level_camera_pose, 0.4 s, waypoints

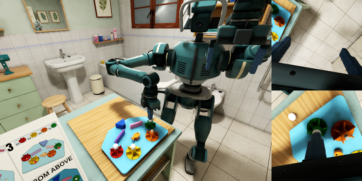R 55 437 514, 0 100 0, 37 0 -93, 0. L 295 144 394, 0 100 0, 90 0 -43, 110. Base. Camera 527, -2 48 88, 100 5 0
R514609378500600500537500407000 L574536349500600500590500457110 B500500500

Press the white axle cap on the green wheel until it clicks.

R514612378
